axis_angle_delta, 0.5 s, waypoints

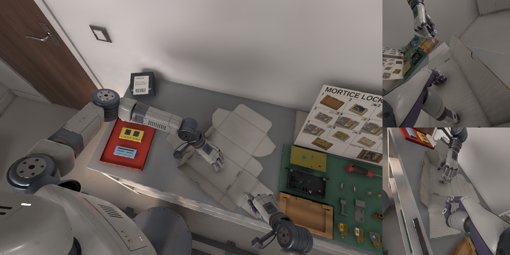R 444 -275 67, 1 0 -100, 49 87 1, 0, tips 32 78 94, 29 110 121, 5 40 64, -10 37 59, -22 37 55. L 481 -10 16, 1 -2 -100, -10 100 -2, 90, tips 15 6 124, 21 -98 125, 4 -101 125, -12 -99 121, -28 -99 105. Base. Camera 246 -159 946, 31 31 -90, 65 -76 -4

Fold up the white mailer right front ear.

right position: -4.5 -2.0 -2.5; rotation: 0.06 -0.91 -0.42 8.9; gripper: 0.0; thumb: 0.0 0.0 0.0; index: 0.0 0.0 0.0; middle: 0.0 0.0 0.0; ring: 0.0 0.0 0.1; little: 0.0 0.0 0.0
left position: -0.1 0.2 -1.4; rotation: 0.73 0.68 -0.11 1.2; gripper: 7.5; thumb: 0.0 -0.9 0.2; index: 0.0 0.0 0.0; middle: 0.0 0.0 0.2; ring: 0.0 0.0 0.0
base: 0.0 0.0 0.0
